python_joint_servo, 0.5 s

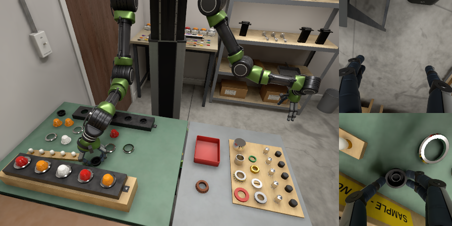R joints 5 24 71 -34 -72 -121, 645 -328 26, 0 0 -100, -49 87 0, 42, tips 0 -30 146, 12 30 147, -12 30 147. L joints 61 32 62 -37 -112 -70, 294 725 58, 0 0 -100, -100 0 0, 126, tips 0 75 145, 12 -74 147, -12 -74 147. Torso joints 667. Camera 1165 -7 761, -76 2 -65, 1 100 3
right.servo_j([0.088, 0.410, 1.242, -0.587, -1.259, -2.103])
right.gripper.move(0.042)
right.move_thumb(0.000, -0.030, 0.146)
right.move_index(0.012, 0.030, 0.147)
right.move_middle(-0.012, 0.030, 0.147)
left.servo_j([1.060, 0.567, 1.084, -0.649, -1.956, -1.216])
left.gripper.move(0.126)
left.move_thumb(0.000, 0.075, 0.145)
left.move_index(0.012, -0.074, 0.147)
left.move_middle(-0.012, -0.074, 0.147)
torso.move(0.667)

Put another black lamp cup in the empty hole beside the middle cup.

right.servo_j([0.130, 0.224, 1.609, -0.574, -1.424, -2.221])
right.gripper.move(0.026)
right.move_thumb(0.000, -0.024, 0.144)
right.move_index(0.012, 0.027, 0.146)
right.move_middle(-0.012, 0.026, 0.146)
left.servo_j([1.060, 0.566, 1.086, -0.649, -1.956, -1.217])
